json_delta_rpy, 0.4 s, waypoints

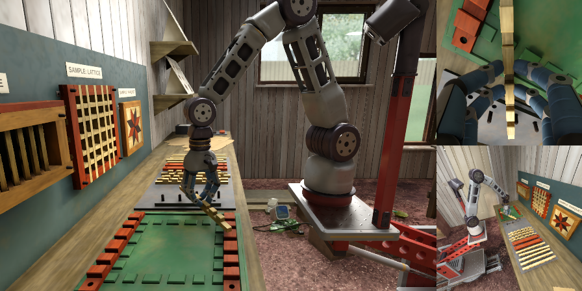R 713 141 932, 0 0 -100, 86 51 0, 9, tips 18 -13 146, 18 12 147, -18 12 146, -18 -12 146. Camera 657 808 1245, 1 -97 -23, -100 -1 0

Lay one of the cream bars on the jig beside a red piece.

{"arm": {"position": {"x": -23.8, "y": 97.1, "z": -0.3}, "rotation": {"roll": 0.3, "pitch": -0.1, "yaw": -21.5}, "grip": 0.00, "thumb": {"thumb_x": 0.0, "thumb_y": 8.2, "thumb_z": -3.4}, "index": {"index_x": 0.0, "index_y": -12.8, "index_z": -5.4}, "middle": {"middle_x": 0.0, "middle_y": -12.9, "middle_z": -5.2}, "ring": {"ring_x": 0.0, "ring_y": 13.0, "ring_z": -5.3}}}
